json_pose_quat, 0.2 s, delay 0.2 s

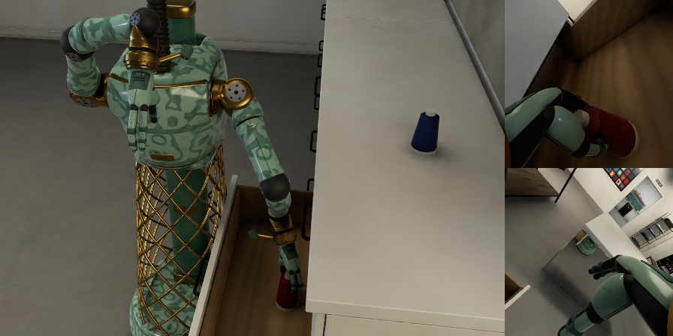R 388 63 1076, 0 0 -100, 100 0 0, 81, tips 13 -10 103, 18 89 104, 3 90 105. L 174 340 489, 0 0 -100, -83 -56 0, 40, tips 12 -13 104, 17 -66 105, 3 -65 105. Camera 1272 376 1631, -81 -10 -57, -13 99 1
{"right": {"position": [0.388, 0.063, 1.076], "rotation": [0.000, -0.707, -0.707, 0.002], "gripper": 0.081, "thumb": [0.013, -0.010, 0.103], "index": [0.018, 0.089, 0.104], "middle": [0.003, 0.090, 0.105]}, "left": {"position": [0.174, 0.340, 0.489], "rotation": [0.001, -0.882, 0.472, 0.000], "gripper": 0.040, "thumb": [0.012, -0.013, 0.104], "index": [0.017, -0.066, 0.105], "middle": [0.003, -0.065, 0.105]}}

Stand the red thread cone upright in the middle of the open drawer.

{"right": {"position": [0.388, 0.062, 1.077]}, "left": {"position": [0.173, 0.340, 0.489], "gripper": 0.046, "thumb": [0.012, -0.009, 0.104], "index": [0.018, -0.070, 0.105], "middle": [0.003, -0.069, 0.105]}}
